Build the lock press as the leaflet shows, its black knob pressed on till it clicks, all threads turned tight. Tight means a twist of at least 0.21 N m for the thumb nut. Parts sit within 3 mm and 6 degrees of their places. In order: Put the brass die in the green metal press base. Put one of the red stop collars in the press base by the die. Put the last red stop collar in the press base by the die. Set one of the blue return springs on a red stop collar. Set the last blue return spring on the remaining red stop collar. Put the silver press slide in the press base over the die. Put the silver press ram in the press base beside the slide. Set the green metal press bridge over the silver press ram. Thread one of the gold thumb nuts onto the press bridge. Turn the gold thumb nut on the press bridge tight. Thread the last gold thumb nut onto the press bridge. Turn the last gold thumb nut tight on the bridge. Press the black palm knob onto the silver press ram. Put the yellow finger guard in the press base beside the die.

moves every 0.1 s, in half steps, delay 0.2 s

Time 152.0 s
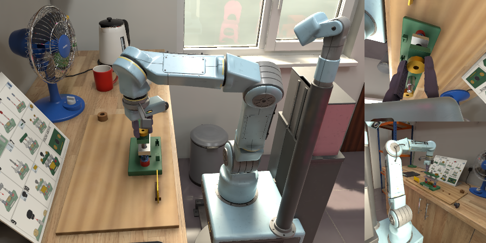C533 R472632431500600500416500446029e552594433

hold
hold
hold
R498502501500496500510
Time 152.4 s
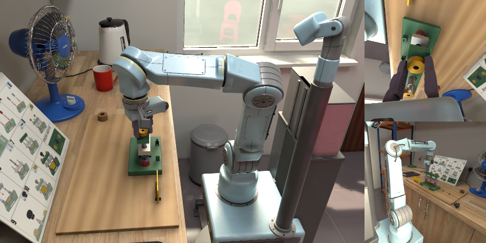C533 R472632431501600500415500448029e552594433

R498502501500488500508
R502502496500448500500
R507500490500408500500
R511500492500388500500
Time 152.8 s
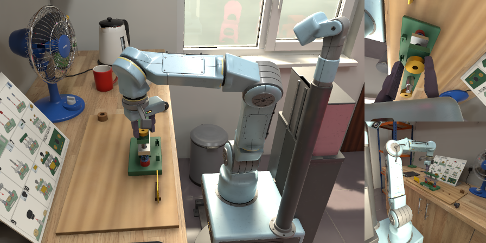C533 R471633431501600500417500444038e552593434

R514500492500384500500
R516498495500384500500
R517500500500386500500
R518500504500386500500
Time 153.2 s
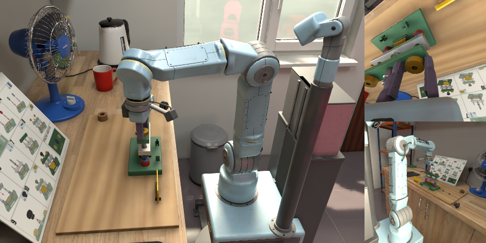C533 R474633429500600500493500400037e552587452

R516500508500386500500
R511500512500386500500
R508500514500386500500e482500559
R506498515500386500500e480502557
